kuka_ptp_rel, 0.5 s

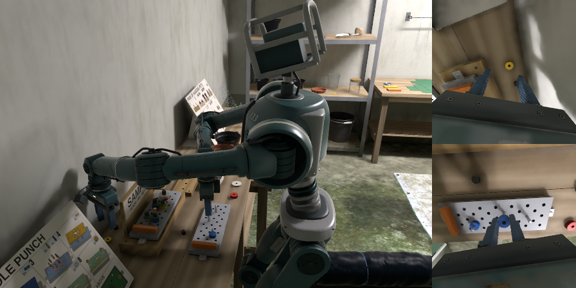R joints 70 11 -95 115 69 -91 95, 280 22 71, -1 -1 -100, 17 -99 1, 24. L joints 90 21 -109 58 -80 74 -85, 593 172 96, 0 1 -100, 86 -51 0, 57. Torso joints 417. Base. Camera 50 1035 781, 17 -90 -40, -98 -18 -2

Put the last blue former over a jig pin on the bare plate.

R: GRIP(1.3)
L: PTP_REL {A1 -1.19, A2 -0.37, A3 -0.15, A4 -0.76, A5 -0.40, A6 -0.96, A7 -0.21}
